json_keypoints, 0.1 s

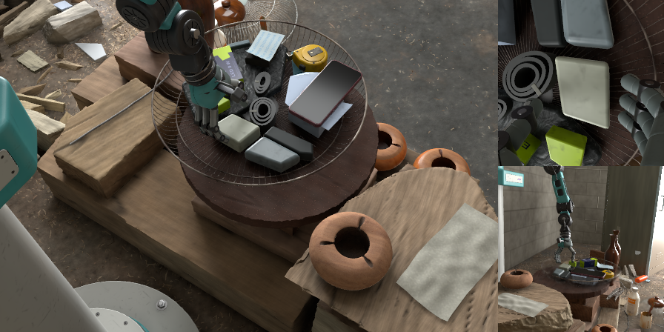R 501 -39 442, 14 -30 -94, -99 5 -16, 70, tips 0 -43 122, 19 41 123, 0 41 123, -19 41 123. Camera -34 -481 1302, 44 34 -83, 54 -84 -5
{"arm": {"points": [484.4, -3.6, 555.2, 545.4, -41.5, 449.2, 457.1, -36.7, 434.5], "thumb": [0.0, -43.0, 122.1], "index": [19.3, 41.4, 123.0], "middle": [0.0, 41.4, 123.0], "ring": [-19.3, 41.4, 123.0]}}

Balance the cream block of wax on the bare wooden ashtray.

{"arm": {"points": [484.6, -1.8, 536.3, 545.8, -39.7, 430.3, 457.5, -35.0, 415.6], "thumb": [0.0, -42.5, 122.0], "index": [19.3, 41.8, 123.0], "middle": [0.0, 41.8, 123.0], "ring": [-19.3, 41.8, 123.0]}}
